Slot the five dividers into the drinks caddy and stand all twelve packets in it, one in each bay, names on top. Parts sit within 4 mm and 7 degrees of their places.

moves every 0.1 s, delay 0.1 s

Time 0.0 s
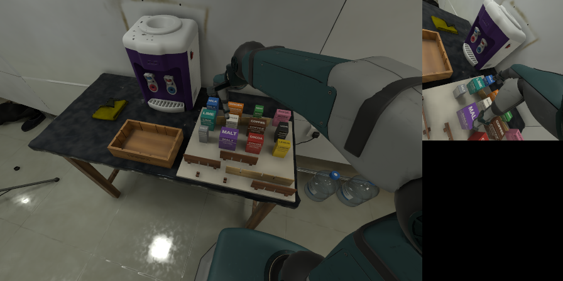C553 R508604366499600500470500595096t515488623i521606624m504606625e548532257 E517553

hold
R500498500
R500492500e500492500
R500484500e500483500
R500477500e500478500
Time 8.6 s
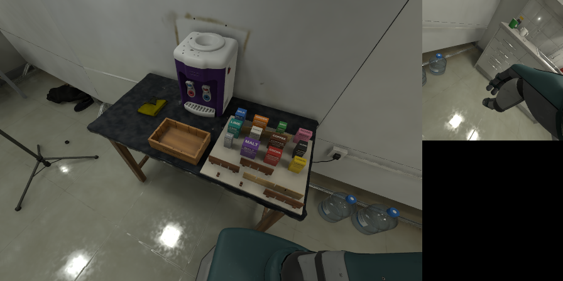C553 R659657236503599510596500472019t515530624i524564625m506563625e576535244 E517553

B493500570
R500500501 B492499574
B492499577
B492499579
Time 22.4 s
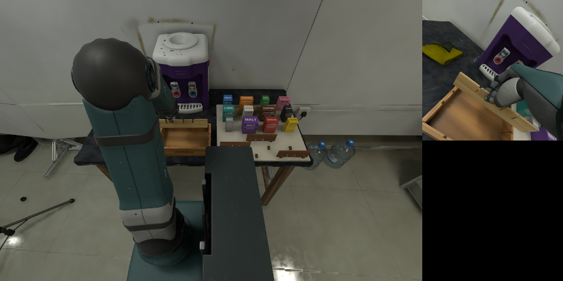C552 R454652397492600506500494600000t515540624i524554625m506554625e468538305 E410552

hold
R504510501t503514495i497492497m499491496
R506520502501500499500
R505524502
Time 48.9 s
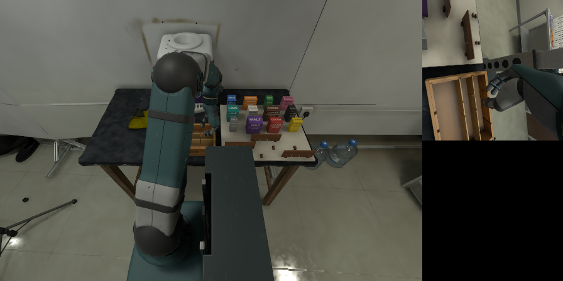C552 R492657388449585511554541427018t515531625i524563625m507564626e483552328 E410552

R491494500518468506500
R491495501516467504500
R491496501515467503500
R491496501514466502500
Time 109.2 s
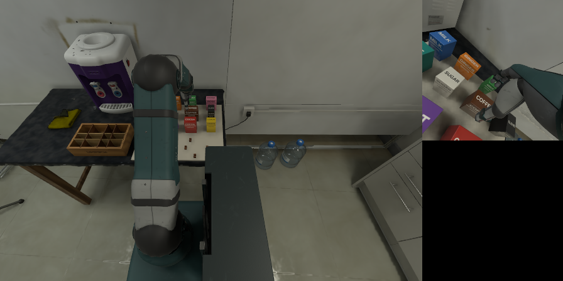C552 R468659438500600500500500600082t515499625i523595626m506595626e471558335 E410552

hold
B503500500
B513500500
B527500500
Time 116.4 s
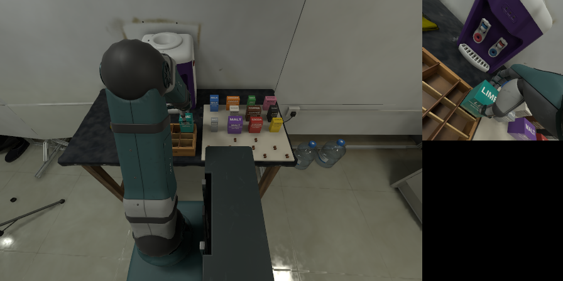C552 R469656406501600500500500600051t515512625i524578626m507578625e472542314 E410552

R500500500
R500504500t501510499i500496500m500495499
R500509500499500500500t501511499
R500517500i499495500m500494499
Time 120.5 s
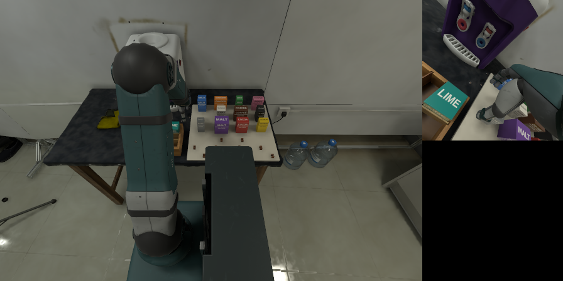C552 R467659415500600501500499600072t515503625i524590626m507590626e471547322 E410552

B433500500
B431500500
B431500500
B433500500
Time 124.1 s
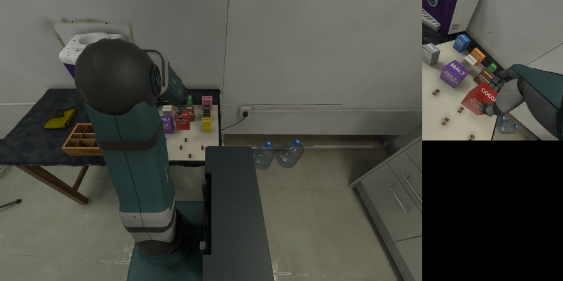C552 R467645394500600500500500600041t515516625i524571625m507571625e471535296 E410552

R501501466
R500501481t500509499i499497499
Rt500508499m499496499
Rt500507499
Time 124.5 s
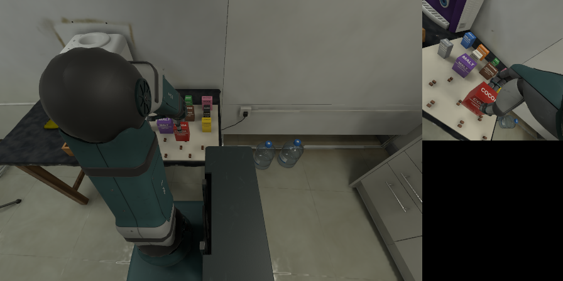C552 R467645382500600500500500600040t515517624i524572625m507571625e471533289 E410552

Rt500509499i500497500
Rt500511499i500496500m500495499
B505500500
R500500500500500500500t500509499 B515500500
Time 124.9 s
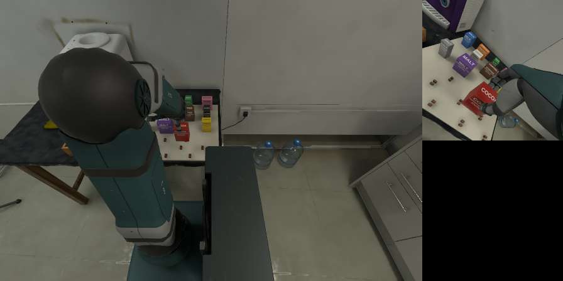C552 R467645382500600500500500600039t515518624i524572625m506571626e471533289 E410552

R499500500t500506499i500496499m500496499 B526500500
Rt500504499i500497499 B536500500
Rt500503499m500497499 B545500500
Ri500499500 B553500500
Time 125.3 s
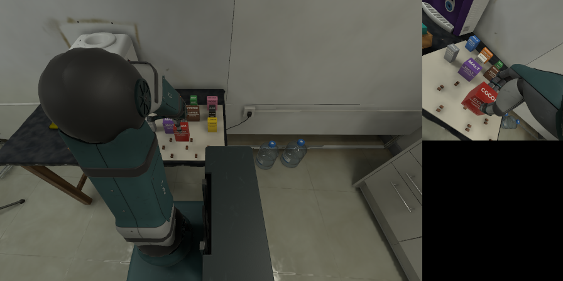C552 R467645382500600500500500600040t515517624i524571625m506571626e468533289 E410552

Rt501506499i500498500 B560500499
Rt501510499i499497500m500496499 B565500499
Rt501513498i499495499m500495498 B567500499
Rm500495499 B568500500
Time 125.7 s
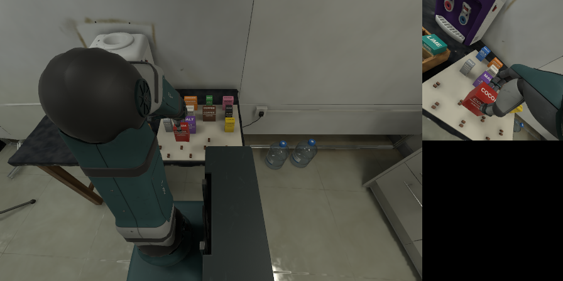C552 R467645382500600500500500600040t515517624i524572626m507571625e467533289 E410552

Rt500509499 B568500500
Rt500508499i500496499 B567500500
Rt500507500m500496499 B563500500
Rt500506500i500497500 B557500500
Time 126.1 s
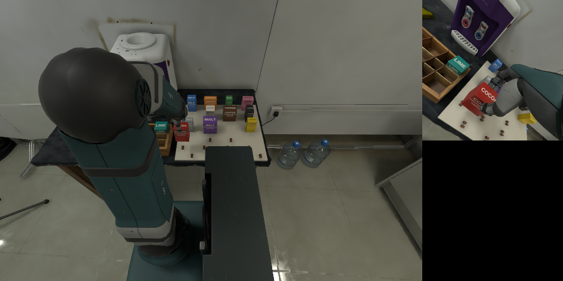C552 R468645382500600500500500600039t515517624i524571625m507571626e468533289 E410552

Rt500505500i500498500 B550500499
Rt500504499m499497499 B541500499
B532500500
Rt501503499 B521500500
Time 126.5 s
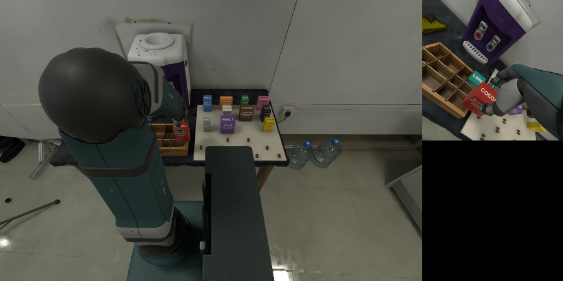C552 R468645382500600500500500600040t515516625i524571626m506571626e470533289 E410552

B511500500
Rt501506499
Rt500510499i499497499m500496499
Rt500511499i499496499
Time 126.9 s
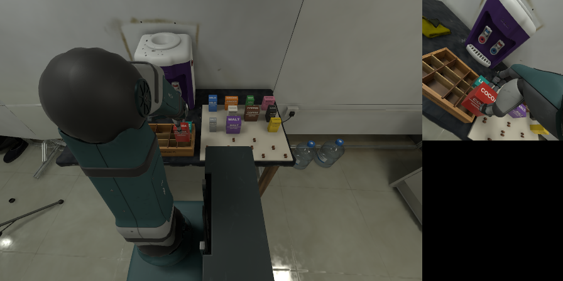C552 R468645382500600500500500600040t516516624i524571626m506571625e471533289 E410552

hold
Rt500509499
Rt500507499i500497499
Rt500506499m500496499
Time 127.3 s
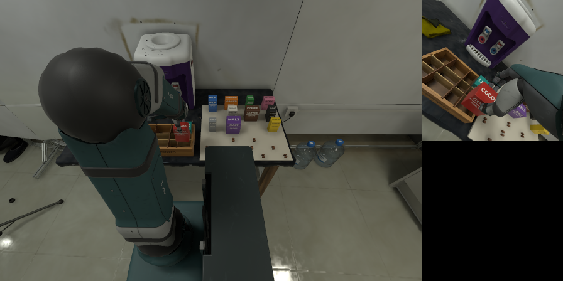C552 R467645382500600500500500600039t515517624i524571625m506571626e471533289 E410552

Rm500497499
Rt500508499i500497500
Rt500511499i500496500m500496499
R500503500t500512499m500495499
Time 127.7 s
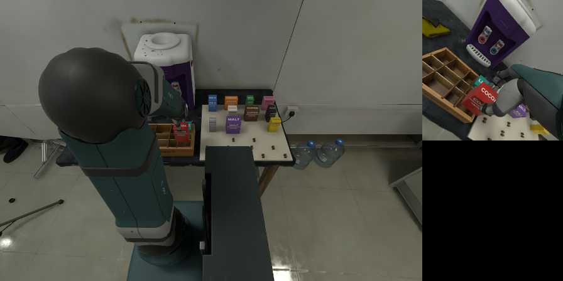C552 R467645382500600500500500600039t515517624i524572625m506571626e471533289 E410552

R500511500501499499500t500509499
R500519501t500507499i499496499m500496499
R499523500t500505500i499497500
R499521500t500504500m500497499
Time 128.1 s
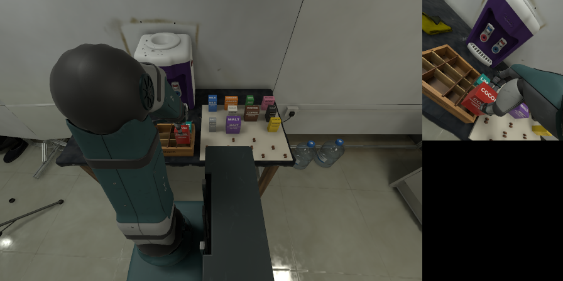C552 R467651383501600501499499600039t515518624i524572626m506571626e471534292 E410552

R500511500t500503500
R500503500i500498499
Rt500503499
hold
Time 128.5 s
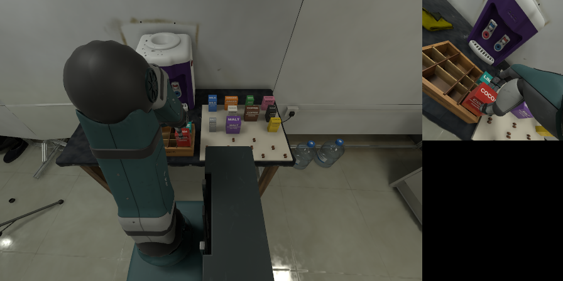C552 R467655383501600501499499600040t515516625i524571625m506571626e471535297 E410552

R500500500t500503500i500499500
R499501500t500506500i500498500
R498503500499500500500t501511499i500497500m500496499
R498505501t501510499
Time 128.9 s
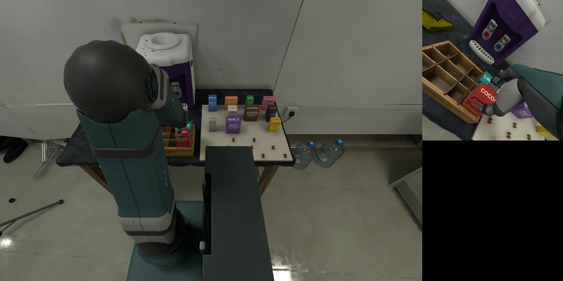C552 R467656383501600500499500600040t515517625i524571626m507571626e471535298 E410552

R499506501500500500500t500507499
R500503500t500505499i500497499m500497499
Rt500504499i500498499
Rt500503499
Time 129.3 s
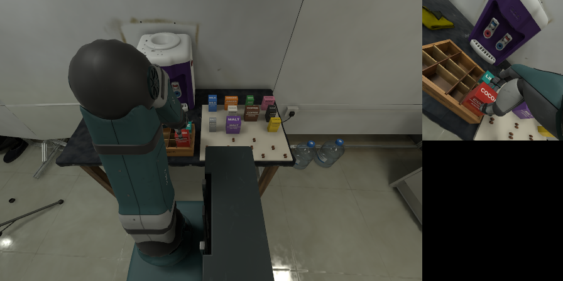C552 R467658383501600500499500600040t515516624i524571625m507571626e471536299 E410552

Rt500504500
R500503500t501508499i499497500m500497499
R501514500t501512499i499496500m500495499
R501525500499500500500t501513499
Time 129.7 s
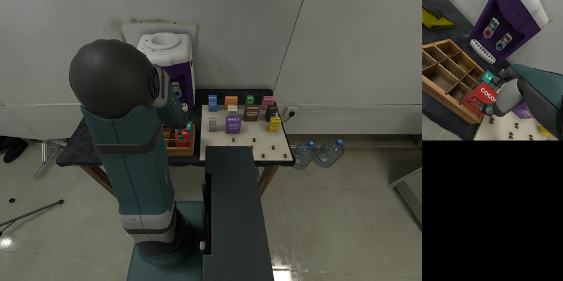C552 R467659383501600500499500600040t515517624i524571625m507571625e471536300 E410552

R501529501t501509499m500496499
R501525500t500506499i500497499
R501514499500501500500t500504499m499497499
Rt500504499i500498499
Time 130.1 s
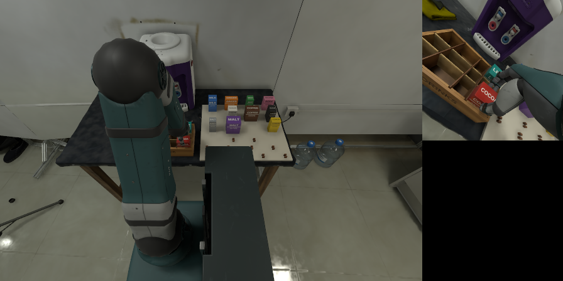C552 R467670383501600499499501600040t515517624i524571625m507571626e471540311 E410552

Rt500503500
R500499500500500500500t500505500
Rt500509499i499497500m500496499
hold
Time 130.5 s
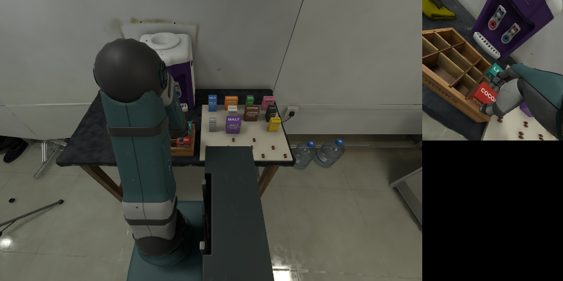C552 R467670383501600499499501600040t515517625i524571625m506571626e471540311 E410552

Rt500504500i500498500m500498500
Rt500498500i501500500m500501500
Rt500496500i500502500m500502500
Rt500495500i500505500m500505500
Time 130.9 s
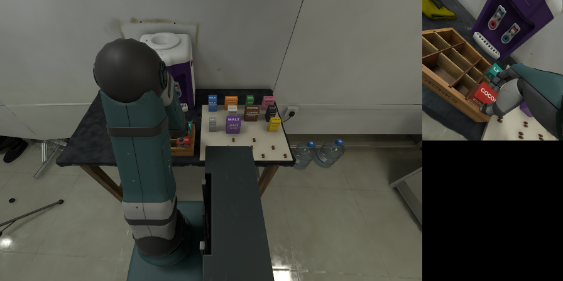C552 R467670383501600499499501600042t515515625i524572626m506572626e471540311 E410552

Rt500490500i500512500m500512500
Rt500494500i500510500
Rt500498500
Rt500502500
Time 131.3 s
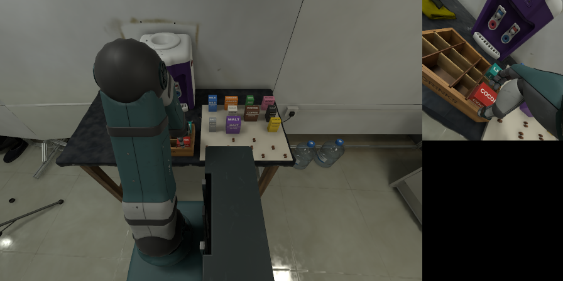C552 R467670383501600499499501600061t515507625i524583626m506583626e471540311 E410552

hold
hold
R499491500
R499478501
R499473512
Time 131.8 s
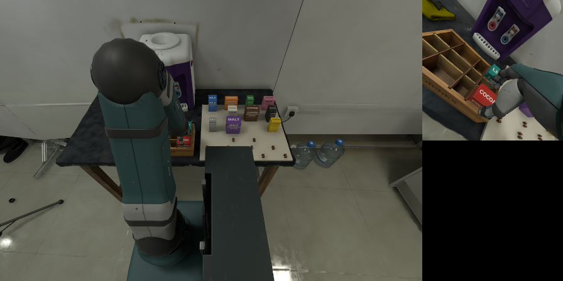C553 R467667383500600499499501600060t515510625i524583626m506584626e471540309 E410552

R499476527
R498485541
R497495547500499500500
R496500549
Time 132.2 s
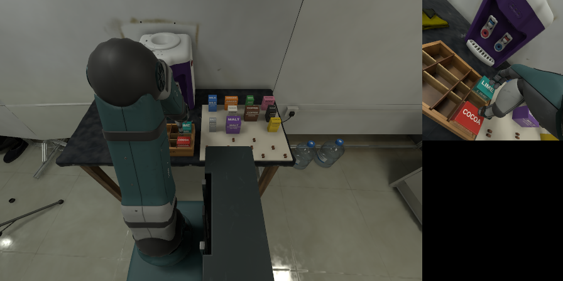C552 R466659398500600499499501600060t515510625i524583626m506584626e471540311 E410552

R497501550
R497500545
R498500537502500500500
R499500523
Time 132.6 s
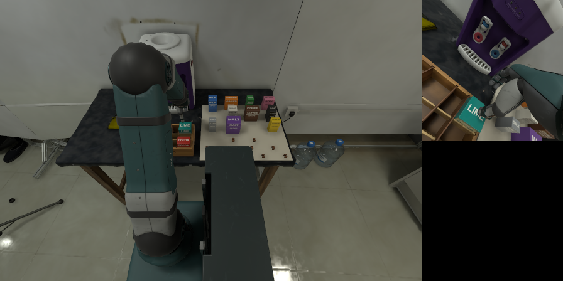C552 R465659415500600499498501600060t515510625i524583626m506584626e470546321 E410552

R500500509
hold
hold
R500500500
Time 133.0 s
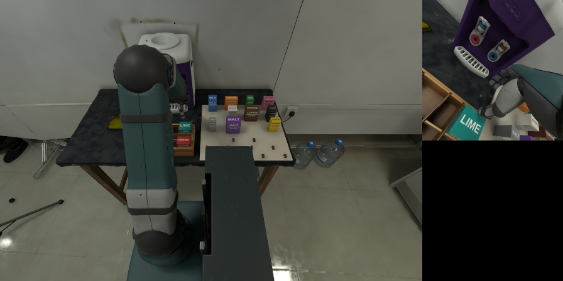C552 R465659419500600500498500600060t515510625i524583626m506584626e470548324 E410552

B497500500
B491500500
B482500500
B472500500
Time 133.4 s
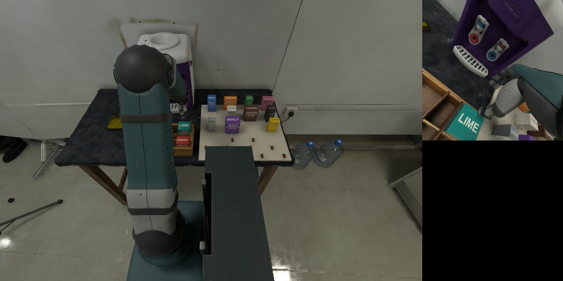C552 R465659419500600500498500600060t515510625i524583626m506584626e471548324 E410552

B463500500
B456500500
R500500500 B450500500
B444500500
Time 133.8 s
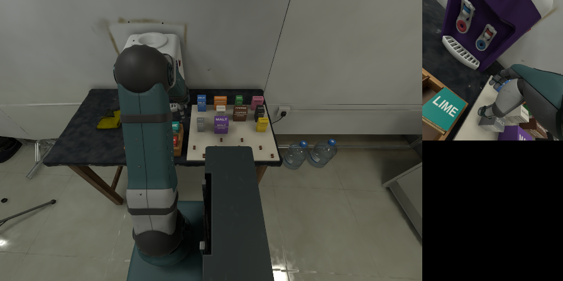C552 R465659419500600500498500600060t515510625i524583626m506584626e468548324 E410552

B438500500
B433500500
B431500500
B430500500
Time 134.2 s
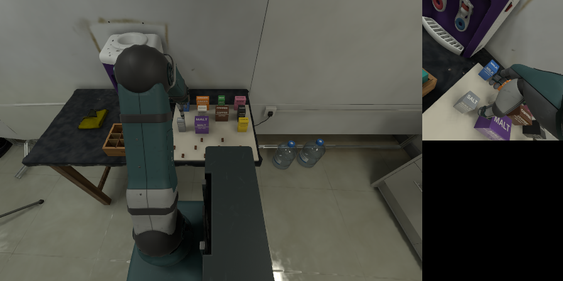C552 R465659419500600500498500600060t515510625i524583626m506584626e466548324 E410552

B429500500
B428500500
B430500500
B433500500
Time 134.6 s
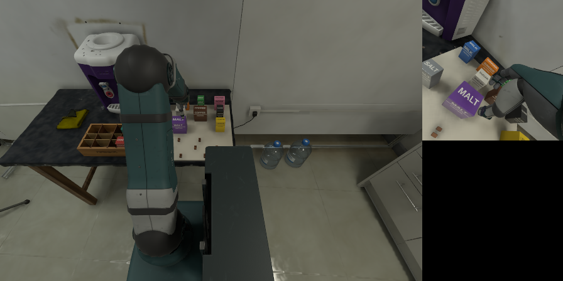C552 R465659419500600500498500600060t515510625i524583626m506584626e470548324 E410552

B438500500
B442500500
B448500500
B455500500
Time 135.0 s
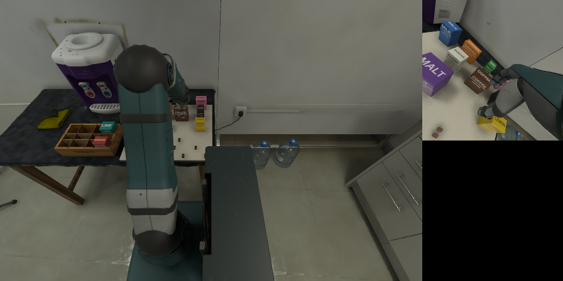C552 R464659419500600500498500600060t515510625i524583626m506584626e470548324 E410552

B463500500
B471500500
B480500500
B489500500
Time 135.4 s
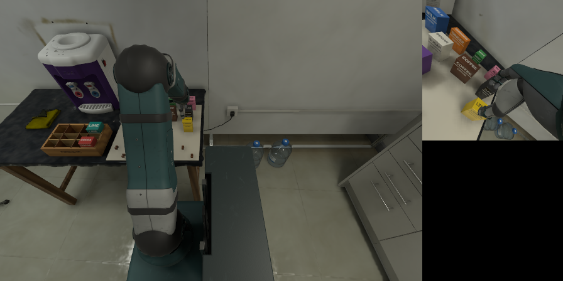C552 R464659419500600500498500600060t515510625i524583626m506584626e470548324 E410552

hold
hold
hold
hold
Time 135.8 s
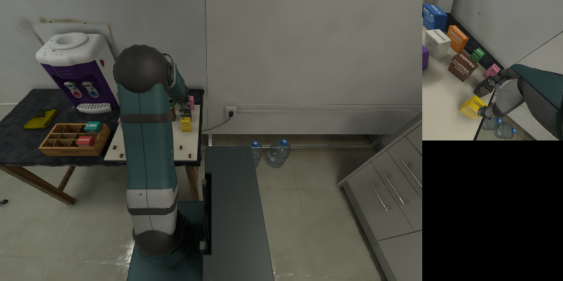C552 R465659419500600500498500600060t515510625i524583626m506584626e470548324 E410552

R501500516
R500500532
R501500546
R502500552
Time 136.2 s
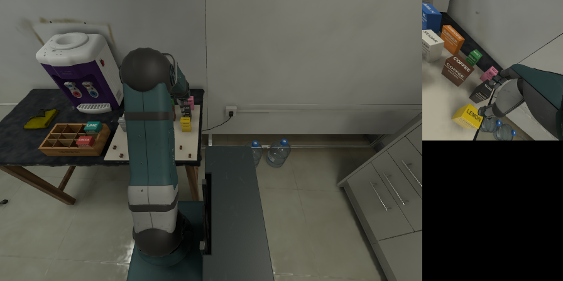C552 R465659428500600500498500600060t515510625i524583626m506584626e470552328 E410552

R502500555
R501500555
R501500549
R502500539
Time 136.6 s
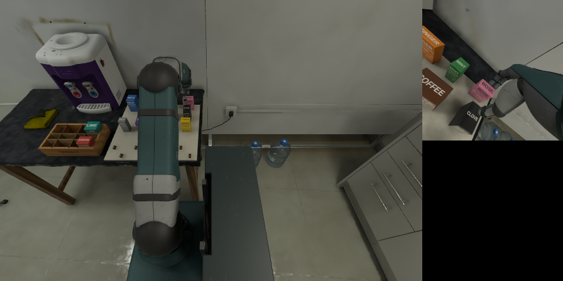C552 R465659451500600499498501600060t515510625i524583626m506584626e470566342 E410552

R501499523
hold
hold
hold
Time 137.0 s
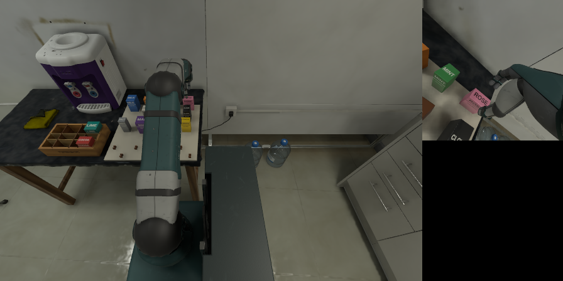C552 R465659459501600500498500600060t515510625i524583626m506584626e470575348 E410552

R501511502t500505500i500494500m500493500
R501522503t500511500i500488500m500487500
R500527502t500511500i500488500m500487500
R500524501t500511500i500489500
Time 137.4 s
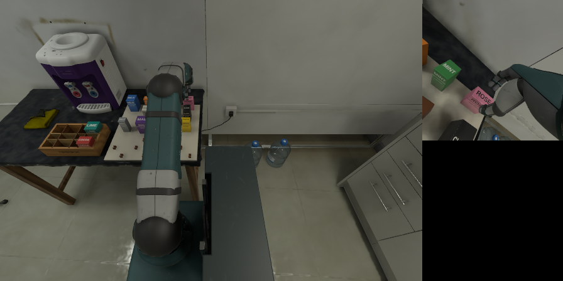C552 R466665460501600500498500600045t515516625i524575626m506575626e470577349 E410552

R500515499t500509500m500494500
Rt501508498i499494499m500493498
Rt502522493i498487496m500486495
R500500500t503530488i498482494m499483493
